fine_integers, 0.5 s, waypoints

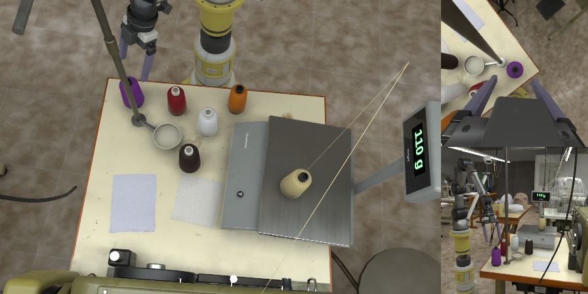R 344 -178 161, 27 -22 -94, -62 -78 1, 77. Camera 848 73 1013, -35 0 -94, -14 99 5
34365,-17815,16123,28153,-9769,4989,7695

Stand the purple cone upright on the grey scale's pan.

34699,-19023,14939,30167,-5455,4141,7695
